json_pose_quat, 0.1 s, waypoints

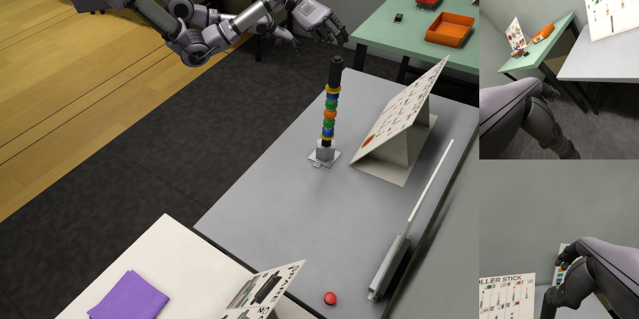R 605 -335 1187, 52 -24 -82, 12 -93 34, 49, tips 15 15 124, 23 79 125, 5 79 125, -11 40 67, -27 38 60. L 612 171 848, 0 0 -100, -100 0 0, 96, tips 15 12 123, 26 -105 124, 5 -106 125, -16 -106 122, -40 -102 103. Base. Camera 194 -1187 1705, 8 68 -73, 97 -21 -8
{"right": {"position": [0.605, -0.335, 1.187], "rotation": [0.153, 0.949, 0.105, 0.256], "gripper": 0.049, "thumb": [0.015, 0.015, 0.124], "index": [0.023, 0.079, 0.125], "middle": [0.005, 0.079, 0.125], "ring": [-0.011, 0.040, 0.067], "little": [-0.027, 0.038, 0.060]}, "left": {"position": [0.612, 0.171, 0.848], "rotation": [0.000, 0.707, -0.707, 0.000], "gripper": 0.096, "thumb": [0.015, 0.012, 0.123], "index": [0.026, -0.105, 0.124], "middle": [0.005, -0.106, 0.125], "ring": [-0.016, -0.106, 0.122], "little": [-0.040, -0.102, 0.103]}, "base": [0.000, 0.000, 0.000]}

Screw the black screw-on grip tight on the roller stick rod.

{"right": {"position": [0.607, -0.337, 1.183], "rotation": [0.119, 0.942, 0.241, 0.200], "thumb": [0.015, 0.014, 0.124], "middle": [0.005, 0.080, 0.125]}, "left": {"position": [0.612, 0.171, 0.847]}}
